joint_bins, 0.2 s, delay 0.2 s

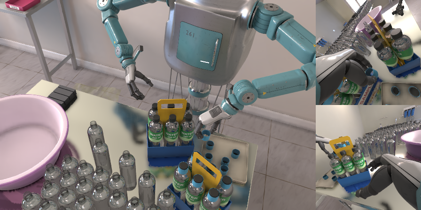R joints 29 69 -68 123 30 -8 89, 345 -131 166, -9 81 -57, 99 11 0, 77, tips 15 1 124, 22 93 125, 4 92 125. L joints 87 61 -103 113 69 -39 18, 453 210 198, 0 0 -100, -74 67 0, 27, tips 15 -25 124, 21 -67 125, 4 -68 125. Torso joints 442. Base. Camera 1123 385 1003, -61 -36 -71, -52 85 2

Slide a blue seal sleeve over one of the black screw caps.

128 128 128 128 128 128 128 206 128 128 128 128 128 128 128 128 128 136 115 137 140 118 103 166 33 128 128 128 128 128 128 128 128 128 128 128 128 128
